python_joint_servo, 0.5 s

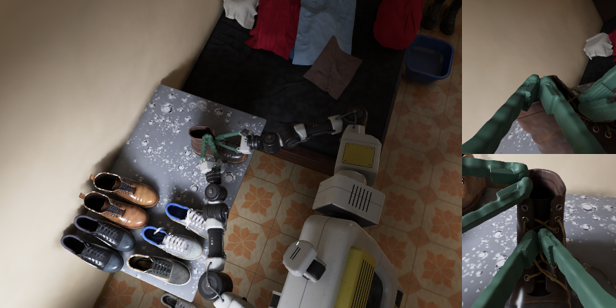R joints 53 79 -26 126 -5 -31 72, 697 -418 129, 95 18 -27, 22 -96 16, 0. L joints 109 -17 -83 57 9 -12 -160, 730 -389 192, 53 -85 5, -58 -40 -71, 0. Torso joints 209. Camera 352 135 1540, 17 -34 -93, -93 -38 -4
right.servo_j([0.931, 1.387, -0.449, 2.196, -0.091, -0.537, 1.249])
right.gripper.move(0.000)
left.servo_j([1.903, -0.292, -1.451, 0.998, 0.157, -0.209, -2.796])
left.gripper.move(0.000)
torso.move(0.209)

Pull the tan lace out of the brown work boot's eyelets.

right.servo_j([0.824, 1.492, -0.462, 2.193, 0.093, -0.424, 1.132])
left.servo_j([1.899, -0.288, -1.455, 0.996, 0.151, -0.211, -2.796])
